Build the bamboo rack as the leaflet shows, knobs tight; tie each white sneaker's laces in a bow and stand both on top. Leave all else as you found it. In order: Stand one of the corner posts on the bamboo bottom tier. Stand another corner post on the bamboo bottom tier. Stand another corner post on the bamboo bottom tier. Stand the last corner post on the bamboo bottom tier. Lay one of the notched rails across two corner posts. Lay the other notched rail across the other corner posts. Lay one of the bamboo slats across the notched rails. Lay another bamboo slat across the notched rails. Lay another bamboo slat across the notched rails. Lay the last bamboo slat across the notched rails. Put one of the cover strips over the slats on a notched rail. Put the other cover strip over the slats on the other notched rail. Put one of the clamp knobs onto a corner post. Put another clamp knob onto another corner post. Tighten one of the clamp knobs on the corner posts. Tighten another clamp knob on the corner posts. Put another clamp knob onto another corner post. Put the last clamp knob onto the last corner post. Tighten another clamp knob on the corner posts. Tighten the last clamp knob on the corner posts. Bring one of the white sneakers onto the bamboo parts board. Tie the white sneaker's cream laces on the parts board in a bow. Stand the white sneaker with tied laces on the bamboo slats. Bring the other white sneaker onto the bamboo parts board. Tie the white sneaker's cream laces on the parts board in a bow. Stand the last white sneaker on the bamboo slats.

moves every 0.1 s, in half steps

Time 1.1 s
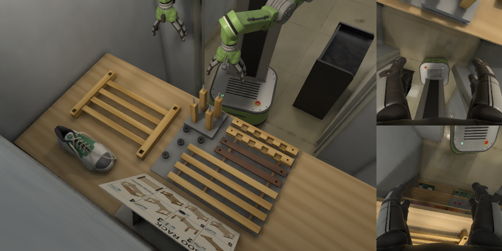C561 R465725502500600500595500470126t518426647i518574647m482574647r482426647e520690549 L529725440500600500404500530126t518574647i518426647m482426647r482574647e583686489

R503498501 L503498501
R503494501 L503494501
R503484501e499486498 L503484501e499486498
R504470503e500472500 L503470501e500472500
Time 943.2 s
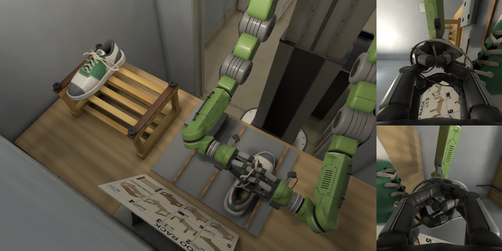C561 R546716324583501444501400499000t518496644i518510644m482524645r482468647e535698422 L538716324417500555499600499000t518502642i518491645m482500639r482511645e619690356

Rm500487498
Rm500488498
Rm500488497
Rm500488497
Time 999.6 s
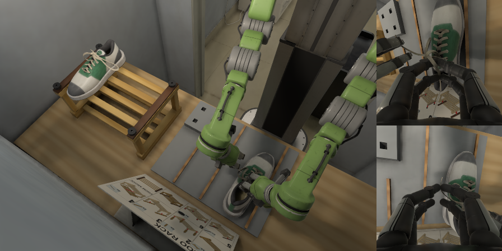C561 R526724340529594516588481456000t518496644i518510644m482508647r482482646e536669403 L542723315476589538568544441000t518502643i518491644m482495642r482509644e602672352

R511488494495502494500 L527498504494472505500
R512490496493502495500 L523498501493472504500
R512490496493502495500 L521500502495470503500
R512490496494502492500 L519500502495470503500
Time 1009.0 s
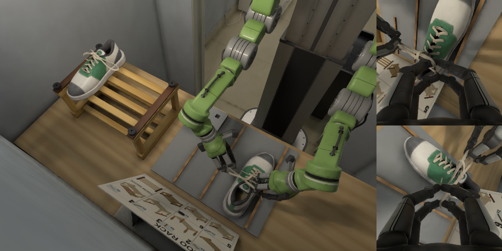C561 R525726337547582468499464407000t518496644i518510644m482507645r482496642e536678423 L550724314459590514585543470000t518502643i518490644m482494642r482506643e618685368

R490500507512520496500 L497504504499522498500
R490500507512520496500 L497502504500522500500
R490500507513520495500 L499502503500522500500
R490500507513520495500 L499502503500522500500
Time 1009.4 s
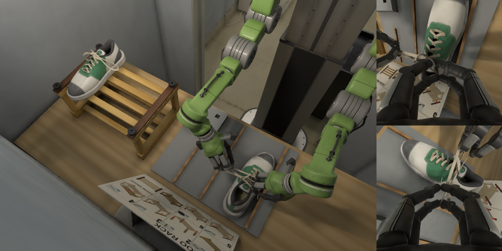C561 R523727338546583469484473405000t518496644i518510644m482506644r482496642e536677422 L549726315462591520580542457000t518501642i518489645m482494642r482506643e615683365

R488500508513520495500 L499502503500524500500
R488500508511520494500 L501502502500522500500
L503500501500514500500
R496498505503504501500
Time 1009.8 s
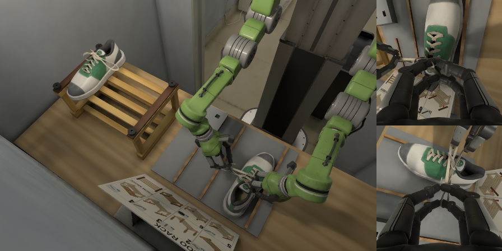C561 R522727339546583469472481406000t518496644i518510644m482506644r482496642e536676423 L548726316465591525573542447000t518501642i518488645m482494642r482506643e613682363

R496498505
hold
hold
R497498504 L508498498500496500500
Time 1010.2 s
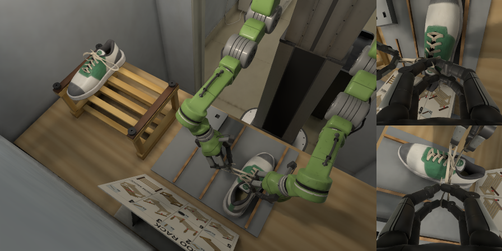C561 R522727339545584470472481406000t518496644i518510644m482506644r482496642e536675422 L548726316465591525573542447000t518501642i518488645m482494642r482506643e613682363

R499498503 L512498496500492500500
R501498502 L512498494500490500500
R503498501 L514498493500490500500
R501500502 L515500494500490500500
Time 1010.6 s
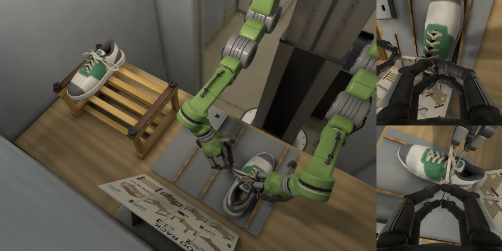C561 R523727338545584470472481406000t518496644i518510644m482506644r482496642e536675422 L549726315464591522577543452000t518501642i518488645m482493643r482506642e615683364

R501500502 L513500495500490500500
R501498502 L512500494500488500500
R500498500 L512498494500488500500
R500498500 L512498494500488500500
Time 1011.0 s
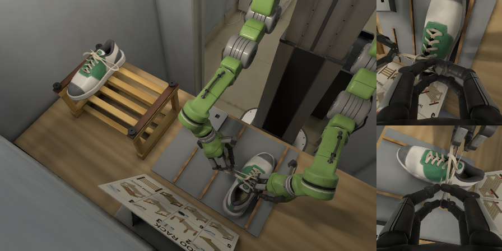C561 R524727337545584470472481406000t518496644i518510644m482507645r482496642e536675422 L550727314462590519581543459000t518501642i518489645m482492644r482504641e616684366

R501500502 L512498494500490500500
hold
hold
hold
R499498503
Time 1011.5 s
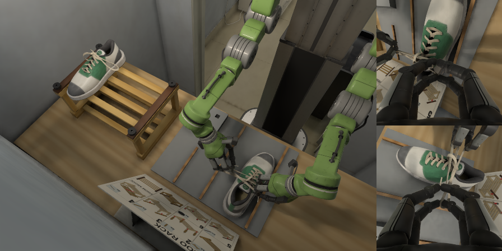C561 R524727337545584470472481406000t518496644i518510644m482507645r482496642e536676422 L551727314461590518582543462000t518501642i518489645m482491644r482503641e617684366

R503498501
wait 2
R499498503500500500500
hold
Rt500489502i500508503
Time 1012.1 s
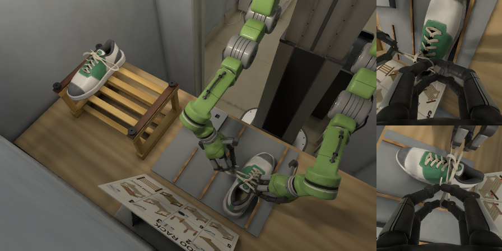C561 R525727336545584470472482406000t518496644i518510644m482507645r482496642e537675421 L551727313461590518582543462000t518501642i518490645m482492644r482503641e617684366

Rt500485503i500510503
Rt500486502
hold
hold
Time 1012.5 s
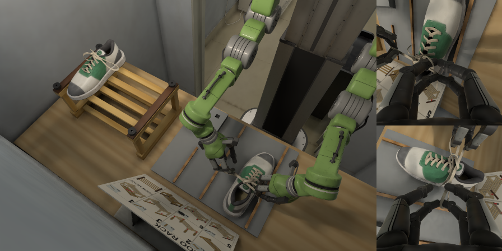C561 R524727337545584470472482406022t518481647i518519647m482507645r482495642e537675421 L552727313461590518582543462000t518502643i518491644m482492644r482503641e617684366

hold
hold
hold
hold
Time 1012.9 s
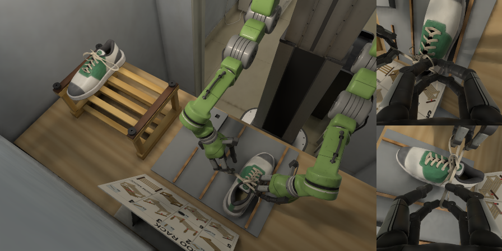C561 R524727337545584470472481406023t518480647i518519647m482507645r482495642e537675422 L552727313461590518582543462000t518502643i518491644m482492644r482503641e617684366

hold
hold
hold
hold
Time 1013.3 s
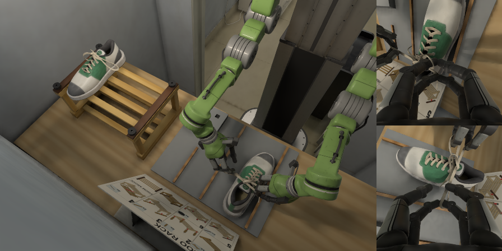C561 R524727337545584470472481406023t518480647i518519647m482507645r482495642e537675422 L552727313461590518582543462000t518502643i518491644m482492644r482503641e617684366

hold
hold
R502500504493492504500 L505500502500490500500
R505500504487482505500 L507500501500480500500
R505500504485478506500 L508498503500478500500
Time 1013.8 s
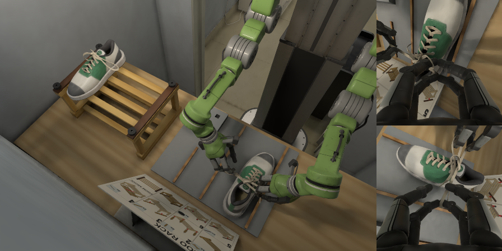C561 R525727337546583469478477405023t518480647i518519647m482507645r482495642e537676422 L552727313460590515585543468000t518502643i518491644m482492644r482503641e618685367

R505500504485478506500 L508498503500478500500
R505500504485478506500 L507500501498476501500
R505500504485478506500 L507500501498476501500
R505500504485478506500 L508500503500478500500
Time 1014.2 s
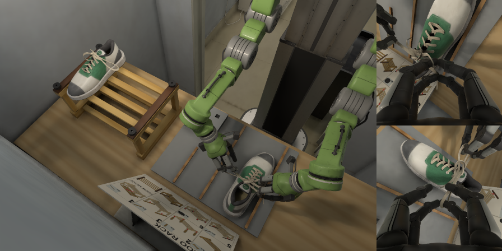C561 R526727337547582467495466406023t518480647i518519647m482507645r482495642e537678423 L553727313458590508589543482000t518502643i518491644m482492644r482503641e621687371

R505500504485478506500 L507500501500478500500
R505500504485478506500 L507500501500478500500
R505500504485478506500 L508498503500478500500
R504500503485478506500 L508498503500478500500
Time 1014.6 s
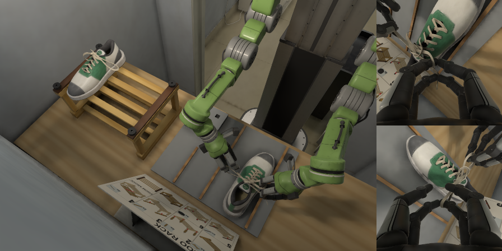C561 R527727338549580466512456411023t518480647i518519647m482507645r482495642e537680424 L555727313457590502590543497000t518502643i518491644m482492644r482503641e623688375

R504500503485478506500 L507500501500478500500
R505500504485478506500 L507500501500478500500
R505498504486480507500 L505498502498480501500
R502500504491488505500 L504500503500486500500
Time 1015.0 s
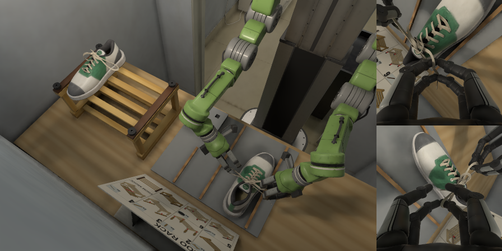C561 R527728338551579466527447419023t518480647i518519647m482507645r482495642e537681424 L556727312457590495590543511000t518502643i518491644m482492644r482503641e624689378

hold
hold
hold
R497498504498496501500 Le499508498
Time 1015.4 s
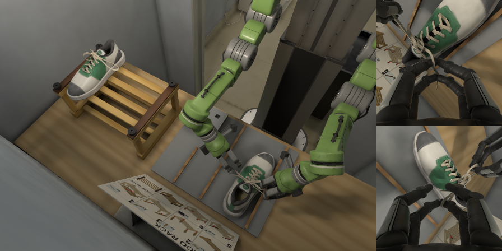C561 R527728338551579466529446421023t518480647i518519647m482507645r482495642e537681424 L556727312458590494589543514000t518502643i518491644m482492644r482503641e624689378

R497498506496494502500 L504500503
R496500509495492503500
R496500509495492503500
R493500508496492505500 L503500501
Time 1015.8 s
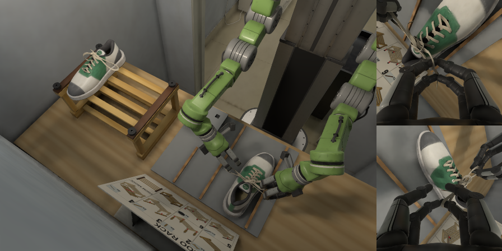C561 R527728339552579466534444424023t518480647i518519647m482508645r482496642e537682425 L556727313458590494589543514000t518502643i518491644m482492644r482503641e625690378

R493500508496492505500 L503502501
R493500508493492504500
R493500508493494504500
R491500509496494505500r500506497 L503500501
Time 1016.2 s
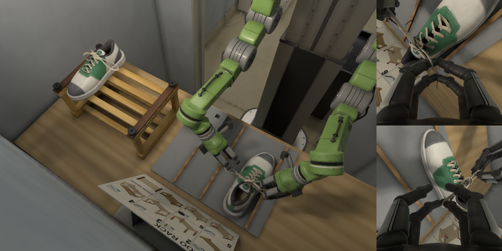C561 R525728340551578465540442429023t518480647i518519647m482508645r482496642e537683425 L556728313458590494589543514000t518502643i518491644m482491644r482503641e625690378

R491500509496492505500m500489495
R493500508495492503500 L505502502
R493500508495492503500
R491500509496492505500
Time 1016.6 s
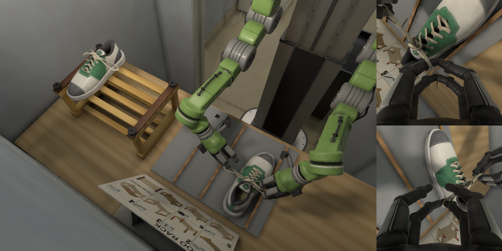C561 R524729341552579466545441433023t518480647i518519647m482510646r482498641e536683425 L556728313458590494589543513000t518502643i518491644m482491644r482503641e625690379

R491500509496494505500 L504500500
R493500508496496502500
hold
hold
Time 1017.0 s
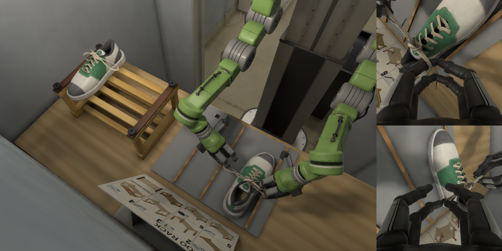C561 R523729342552579466549440437023t518480647i518519647m482511647r482499641e536684426 L556729313458590494589543513000t518502643i518491644m482491644r482501640e625690379

R497498504
Lm500492502r500508505
Lm500490502r500516506
Lr500516506
Lr500513503
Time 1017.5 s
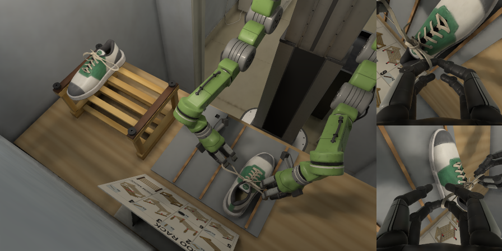C561 R523729342551579466549440436023t518480647i518519647m482508646r482498641e536684426 L557729313458590494589543514000t518502643i518491644m482483646r482513645e625690379

hold
hold
hold
hold
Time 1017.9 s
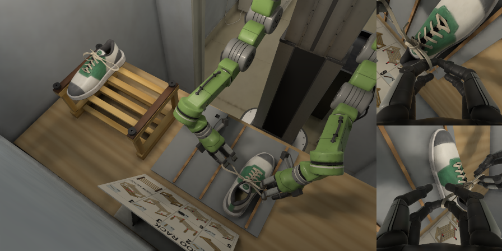C561 R523729342551579466549440436023t518480647i518519647m482508646r482498641e536684426 L557729313458591494589543514000t518502643i518491644m482481646r482520646e625690379

hold
hold
hold
hold
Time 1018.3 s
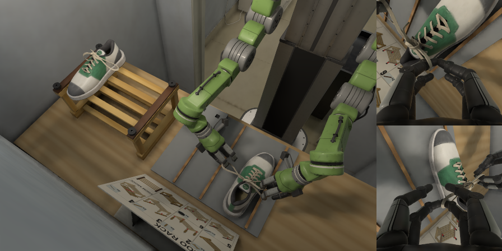C561 R523729342551579466549440436023t518480647i518519647m482508646r482498641e536684426 L557729313458591494589543514000t518502643i518491644m482481646r482520646e625690379

L500500500
hold
hold
hold
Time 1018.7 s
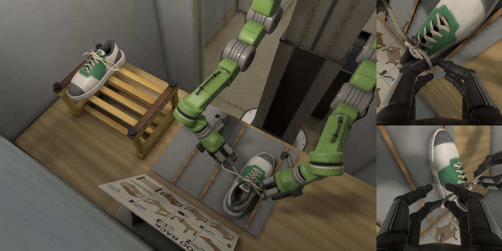C561 R523729342551579466549440436023t518480647i518519647m482508646r482498641e536684426 L556729313458591494589543514000t518502643i518491644m482481646r482520646e625690378

L500498500500512504500
L500498500499524507500
L499498498500530509500
L499498498501530511500
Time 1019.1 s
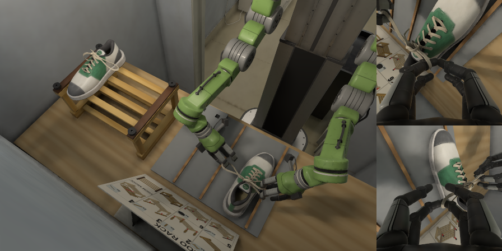C561 R523729342551579466549440436023t518480647i518519647m482508646r482498641e536684426 L556728312453588502588547499000t518502643i518491644m482481646r482520646e624690376

L497498499501530511500
L500498500499530512500
L500498500499530512500
L500498500499528512500
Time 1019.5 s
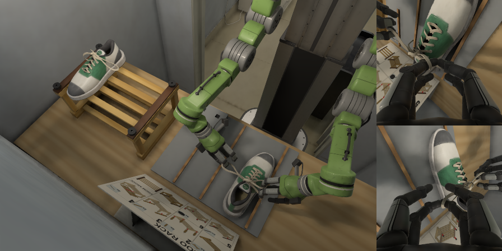C561 R523729342551579466549440436023t518480647i518519647m482508646r482498641e536684426 L555728312448585511583553482000t518502643i518491644m482481646r482520646e624690372

L497496499500528513500
L497498499498528514500
L497500499498528514500
L497498499498528514500
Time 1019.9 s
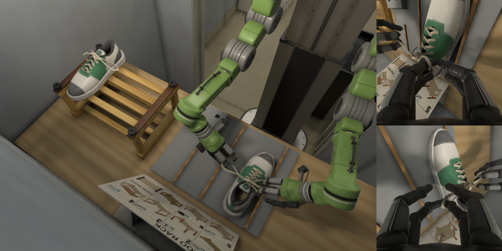C561 R523729342551579466549440436023t518480647i518519647m482508646r482498641e536684426 L554728312443578523570562464000t518502643i518491644m482481646r482520646e623689367

L499498498498526517500
L500498500498526517500
L498498501498526517500
L497498499497524515500
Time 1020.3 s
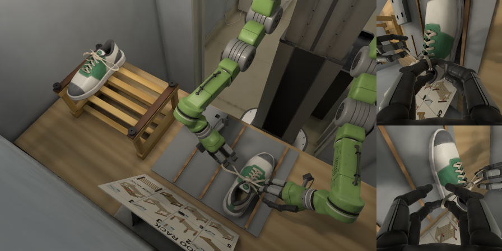C561 R523729342551579466549440436023t518480647i518519647m482508646r482498641e536684426 L554727312439571534553569451000t518502643i518491644m482481646r482520646e623688362

L500498500498516510500
L501498502
hold
hold
hold
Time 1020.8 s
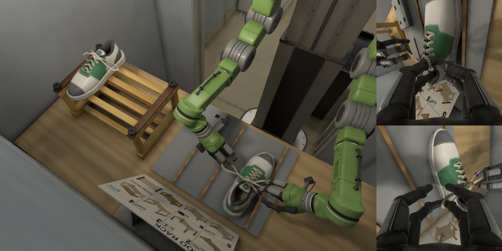C561 R523729342551579466549440436023t518480647i518519647m482508646r482498641e536684426 L554727312438570536549570448000t518502643i518491644m482481646r482520646e622687360

hold
R499498503504506498500 L503500501
R498498501508512494500 L504500498
R498498501509516491500 L505500497
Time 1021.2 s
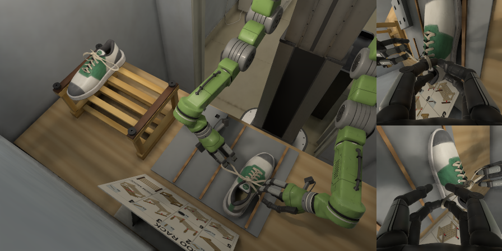C561 R523729342551579466546441434023t518480647i518519647m482508646r482498641e536683426 L554728312438570536549570448000t518502643i518491644m482481646r482520646e622687360

R498496501507516492500 L508500498
R498498501508514494500 L508500498
R498496501510514493500 L506500499
R498496501509514491500 L506500499
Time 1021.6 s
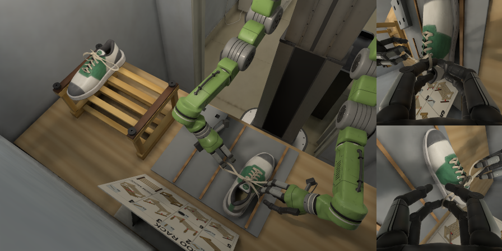C561 R522728342552578465534443425023t518480647i518519647m482508646r482498641e536682426 L555728311438570536549570448000t518502643i518491644m482481646r482520646e622687360

R498498501509516491500 L506502499
R498498501510516493500 L505502497
R498498501508514494500 L505500497
R501498502504508495500 L504500500
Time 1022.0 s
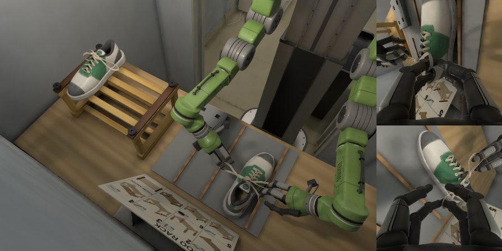C561 R522728341553577464522447418023t518480647i518519647m482508646r482498641e535681425 L556728310438570536549570448000t518502643i518491644m482481646r482520646e623687359

hold
hold
hold
hold
L502498504507490492500
